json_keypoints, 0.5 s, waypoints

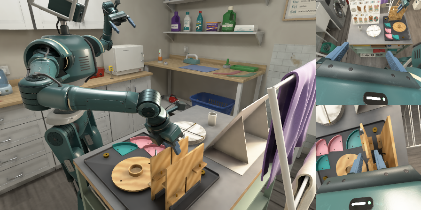R 555 -448 163, 32 32 -89, 72 -69 1, 34. L 276 283 538, 61 -48 -63, -75 -61 -26, 110. Base. Camera 535 -978 532, -5 93 -37, 100 5 -1
{"right": {"points": [516.9, -486.6, 269.8, 535.9, -429.4, 162.7, 574.6, -466.3, 163.2]}, "left": {"points": [203.0, 340.6, 613.5, 228.0, 243.1, 521.4, 324.9, 323.0, 554.8]}, "base": [0.0, 0.0, 0.000]}

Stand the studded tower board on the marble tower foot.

{"right": {"points": [517.2, -486.7, 268.1, 547.9, -440.7, 161.1, 562.5, -454.4, 161.3]}, "left": {"points": [202.8, 340.6, 613.5, 227.9, 243.1, 521.4, 324.8, 323.0, 554.8]}, "base": [0.0, -0.1, 0.000]}
